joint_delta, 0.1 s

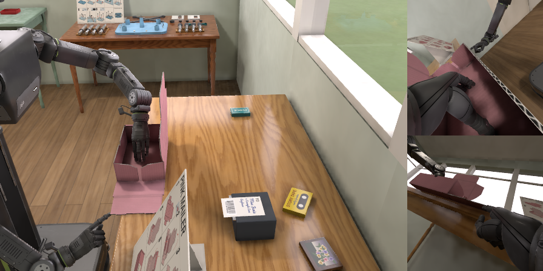R joints -17 19 9 66 147 -67 -122, 372 -277 691, 66 60 -46, 49 12 86, 0, tips 22 70 73, 22 119 84, 4 34 54, -9 32 49, -20 31 46. L joints 59 36 -83 96 88 -49 -40, 453 35 793, 0 -2 -100, -1 100 -2, 81, tips 13 10 103, 18 -88 105, 3 -90 105, -10 -90 102, -23 -88 85. Torso joints 700. Base. Camera 664 -1099 1567, 3 85 -53, 100 -4 -1

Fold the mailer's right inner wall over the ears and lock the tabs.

R475492535602449552575500t500500500i501500500m500500500r500500500l499500500 L502493493493492494508500t500500500i500498500m499501501r500500500l500500500 B500500500
